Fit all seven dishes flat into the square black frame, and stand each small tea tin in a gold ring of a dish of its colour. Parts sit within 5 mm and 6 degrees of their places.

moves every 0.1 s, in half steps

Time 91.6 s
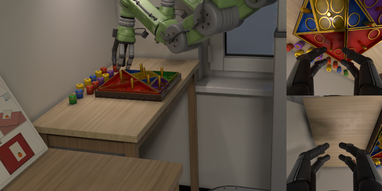C521 R511626750484598506465500406024t518480646i518520646m482520646r482480646e572595697 L465631682478597495530502405038t519527647i518473647m482474646r482526646e523595628

L392498441498522509500
L392496441498520511500
L395500444498520511500
L401504446498518511500
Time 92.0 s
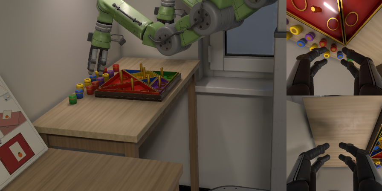C521 R511626751484598506465500406024t518480646i518520646m482520646r482480646e572595697 L441631671471596497514502401038t519527647i518473647m482473646r482526646e515595624

L414514453498514509500
L430528461498512506500
L454538474498508506500
L475540486500506506500
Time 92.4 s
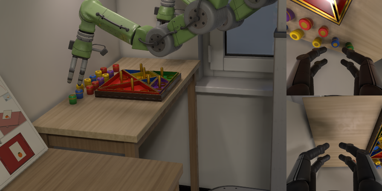C521 R511626750484598506465500406024t518480646i518520646m482520646r482480646e572595697 L426635663468595498506500400038t519527647i518473647m482473646r482526646e508595621

L493526496
hold
hold
hold
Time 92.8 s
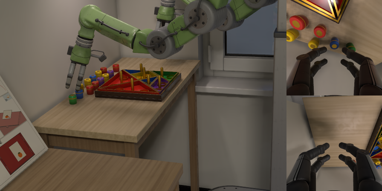C521 R511626750484598506465500406024t518480646i518520646m482520646r482480646e572595697 L424640662466594499504501400038t519527647i518473647m482473646r482526646e509596620

L501512498t500497500i500504499m500502500r500498500
L503522497t500491500i500506499m500508500r500493500
L503524497t500493500m500510500r500490500
L503518500t500495500i500505500m500505500r500496500
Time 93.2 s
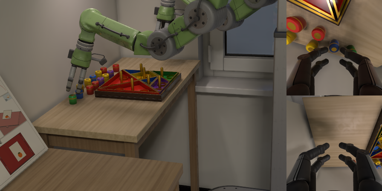C521 R511626750484598506465500406024t518480646i518520646m482520646r482480646e572595697 L424643662466594499504501400029t519522647i518476646m482477646r482523646e509597620

L501510498499500502500t500496500i500504500m500505500r500496500
L501504498t500498500i500501500m500502500r500499500
Lt500495498i500506498m500507498r500494498
Lt500492497i500512496m500510496r500489496
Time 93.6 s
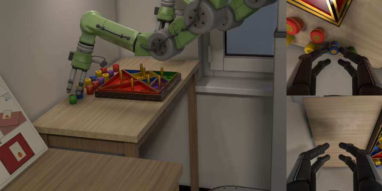C521 R511626750484598506465500406024t518480646i518520646m482520646r482480646e572595697 L424645662465594499504500400024t519519647i518478646m482484646r482517646e510597620

Lt500491497i500513496m500511496r500489496
Lt500490497i500514496m500509497r500491497
hold
L501496498
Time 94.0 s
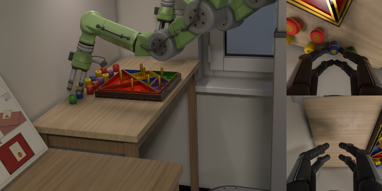C521 R511626750484598506465500406024t518480646i518520646m482520646r482480646e572595697 L424646662465594499504500400022t519518646i518479646m482493643r482507642e510598620

L504480501500502500500
L509462505500504500500
L523450517500506500500
L538446533500508500500
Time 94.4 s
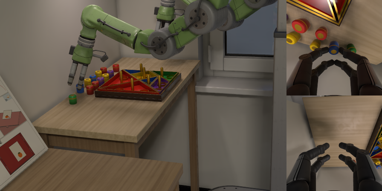C521 R511626750484598506465500406024t518480646i518520646m482520646r482480646e572595697 L427639664465594500501500400022t519518647i518479646m482494643r482507642e510597621

L556454551500512500500t500491497i500513496m500501500r500499500
L572466567500516500500
L581482575501520498500t500492497i500512496
L585490579501520498500m500500499r500499500
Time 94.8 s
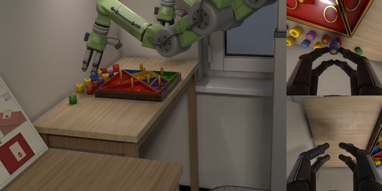C521 R511626750484598506465500406024t518480646i518520646m482520646r482480646e572595697 L441632677465594504490500401022t519518647i518479646m482493643r482508643e516596625

L588496579498520499500
L588498579500520500500i500511497m500499500r500500501
L585500576501520498500i500512496r500499500
L582500573501518498500t500491497i500513496m500502500
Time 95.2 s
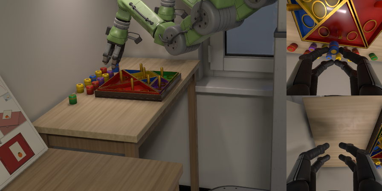C521 R511626751484598506465500406024t518480646i518520646m482520646r482480646e572595697 L460631695466594508476500403022t519518647i518479646m482492643r482508644e523597630

L571502564500516500500i500512496m500502500
L558506552500512500500t500492497m500501500
L542514537501508498500t500493497i500511497r500501500
L530522523501506498500i500510497m500498500
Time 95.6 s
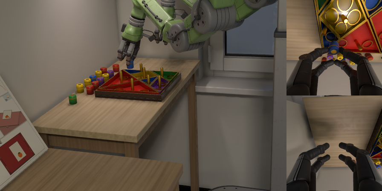C521 R511626751484598506465500406024t518480646i518520646m482520646r482480646e572595697 L471633706467594511467499406022t519518647i518479646m482493643r482508643e528596634

L515516510t500494498i500509498r500502501
L504504501t500493498i500511497m500499500r500500499
Lt500491497i500513496m500503499r500497499
Li500514495r500496498
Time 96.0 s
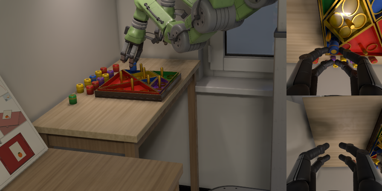C521 R511626751484598506465500406024t518480646i518520646m482520646r482480646e572595697 L474635708468594511466500406023t519518647i518479647m482492643r482509643e528597635

Lt500489497i500515495m500504499r500496499
Li500514495
L500504500t500491497i500513496m500502500r500499500
L498512499t500492497i500511497m500499500r500501500
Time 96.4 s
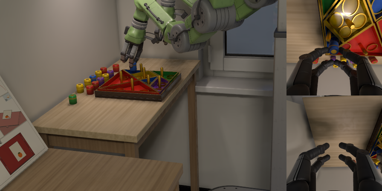C521 R511626751484598506465500406024t518480646i518520646m482520646r482480646e572595697 L474636708468594512466500406022t519518647i518479646m482493643r482507643e528597635

L500516497t500494498i500508498m500497501r500503501
L500516497t500495498i500507498m500496501r500505501
L500512497t500496499i500506499m500495502r500505502
L500510497t500497499i500505499m500495502r500505502
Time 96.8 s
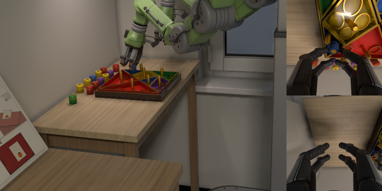C521 R511626751484598506465500406024t518480646i518520646m482520646r482480646e572595697 L474639708468594512466500406023t519518647i518479647m482491644r482510644e528598634

L503510497t500495498i500506498m500498501r500501501
L501508498i500507498
L501504498m500501500
Lt500494498i500509497m500503499r500498499
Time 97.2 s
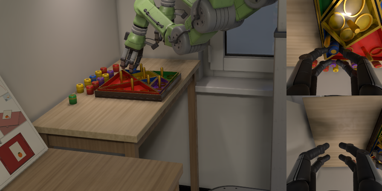C521 R511626751484598506465500406024t518480646i518520646m482520646r482480646e572595697 L474641708468594511465500406023t519518647i518479647m482488645r482512645e529598634

Lt500493498i500511497m500504499r500497499
hold
Li500510497m500502499
Lt500497499i500505499m500500499r500500499
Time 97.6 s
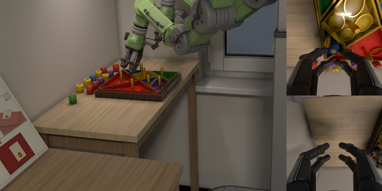C521 R511626751484598506465500406024t518480646i518520646m482520646r482480646e572595697 L474641708468594512465500406023t519518647i518479647m482491644r482510644e529598634

L501500498t500500499i500499500m500499500r500501500
Lt500501500m500497501r500503501
Lt500501500i500498500m500496501r500503501
Lt500502500i500497500m500496501r500504501
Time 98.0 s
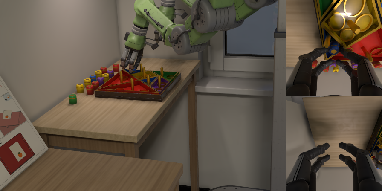C521 R511626751484598506465500406024t518480646i518520646m482520646r482480646e572595697 L474641708468594512465500406025t519519647i518478647m482489645r482512645e529598634

L500500497t500503500i500496500m500496500r500504500
Lt500509500i500490500m500488501r500512501
Lt500510500i500489500m500487501r500512501
Lt500510500i500488500
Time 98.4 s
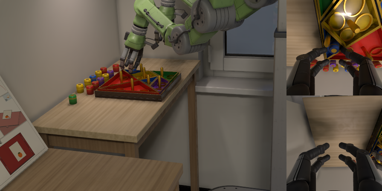C521 R511626751484598506465500406024t518480646i518520646m482520646r482480646e572595697 L474641708468594512465500406037t519525646i518472646m482478646r482523646e528598634

Lt500509500i500489501m500494501r500506501
Li500496500
L503496497i500504500
L501486496t500503501i500507500m500499500
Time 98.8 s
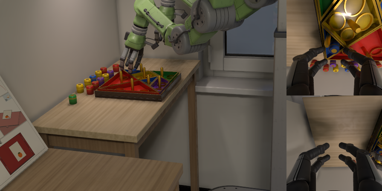C521 R511626751484598506465500406024t518480646i518520646m482520646r482480646e572595697 L474641708468594511466500406048t519531646i518467646m482474646r482527647e528598634

L489476501502496501500t500500501i500507500
L468470509500486506500t500496500
L447474518501476508500t500495500
L434484525501468511500
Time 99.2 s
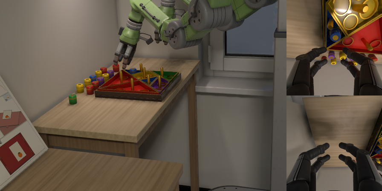C521 R511626750484598506465500406024t518480646i518520646m482520646r482480646e572595697 L466636711463593507478499403039t519528647i518473646m482473646r482527647e525594639

L431494525502464513500
L435500523502466513500
L447508518504474511500
L463520513505480510500
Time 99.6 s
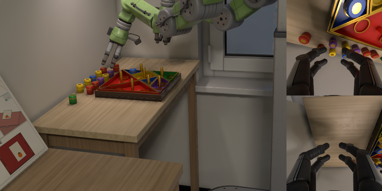C521 R511626751484598506465500406024t518480646i518520646m482520646r482480646e572595697 L453637716456590500498499400038t519527647i518473646m482473646r482527647e519586648

L479522506505488507500
L492510501502496504500
hold
hold
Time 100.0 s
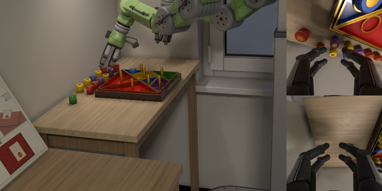C521 R511626751484598506465500406024t518480646i518520646m482520646r482480646e572595697 L450640717453588498504500400038t519527647i518473646m482473646r482527647e518584650

hold
L503512497t500495500i500505500m500505500r500495500
L503524497t500490500i500511500m500510500r500490500
L503524497t500497499i500504499m500505499r500495499
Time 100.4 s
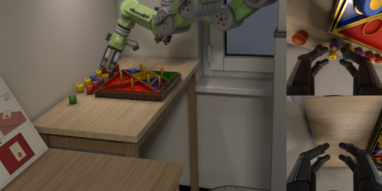C521 R511626751484598506465500406024t518480646i518520646m482520646r482480646e572595697 L450643717453588498504500400026t519521647i518479647m482479646r482521647e518585650

L503516497t500499500i500501500m500501500r500499500
L503510497t499500500i500500501m500503500r500496500
Lt500497500i500504500m500503500r500496500
L501500498t500493498i500510497m500509497r500491497
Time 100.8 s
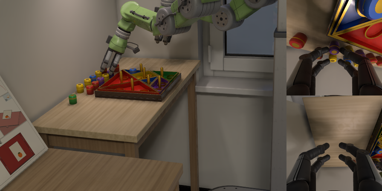C521 R511626751484598506465500406024t518480646i518520646m482520646r482480646e572595697 L451645717453588498504500400025t518520646i518479647m482482646r482517646e518585650

Lt500490497i500515495m500513496r500488496
Li500513495m500511496r500490496
Lt500490497i500513496r500493498
Lm500503499
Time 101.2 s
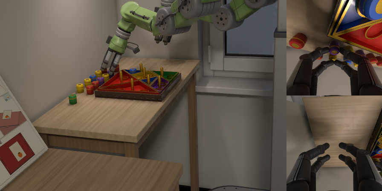C521 R511626751484598506465500406024t518480646i518520646m482520646r482480646e572595697 L451645717453588498504500400022t518519646i518481646m482493642r482507643e518585650

L501494496500498500500
L501478496
L504460493500496500500
L514442481500492500500
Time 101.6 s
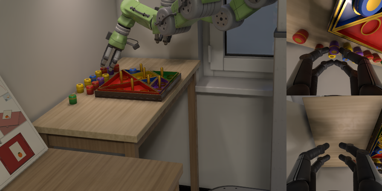C521 R511626751484598506465500406024t518480646i518520646m482520646r482480646e572595697 L451641716453588498505500400022t518518646i518480646m482493642r482507643e518585650

L527432465500490500500
L544436443500486500500
L560446425500482500500
L569462411498478499500
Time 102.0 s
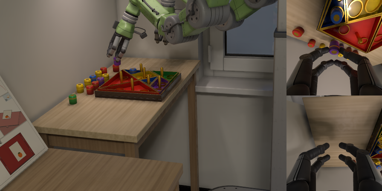C521 R511626751484598506465500406024t518480646i518520646m482520646r482480646e572595697 L461627703453588493516501401022t518518646i518480646m482493642r482507643e524591642

L574476405498476499500
L575488404498474499500
L576496402497474500500
L578500401497474500500
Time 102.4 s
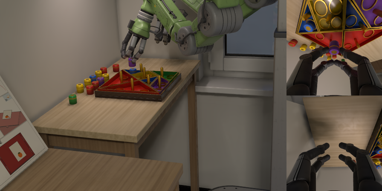C521 R511626751484598506465500406024t518480646i518520646m482520646r482480646e572595697 L477625682455588486533502406022t518518646i518480646m482493642r482507643e533598628

L578502401498474499500
L575506404497476497500
L570510410496480499500
L560522425497482500500
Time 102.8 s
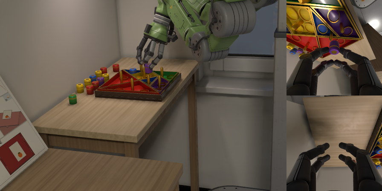C521 R511626750484598506465500406024t518480646i518520646m482520646r482480646e572595698 L492626663458588479547501412022t518518646i518480646m482493642r482507643e543599611

L547534440498486499500
L530542460498490499500
L517544477498492499500
L508528491
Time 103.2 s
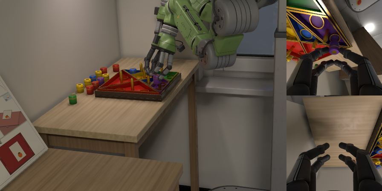C521 R511626750484598506465500406024t518480646i518520646m482520646r482480646e572595698 L498634655460588476553501415022t518518646i518480646m482493642r482507643e546603602

hold
hold
hold
L500508497
L500516497
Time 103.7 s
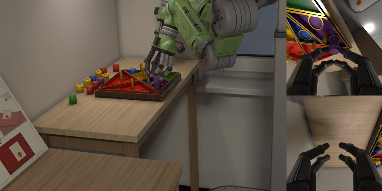C521 R511626750484598506465500406024t518480646i518520646m482520646r482480646e572595697 L498636655461589475554500416022t518518646i518480646m482493642r482507643e546604601

L500516497
L501514498e501504496
L501512498e502500494
L503512497e501500496
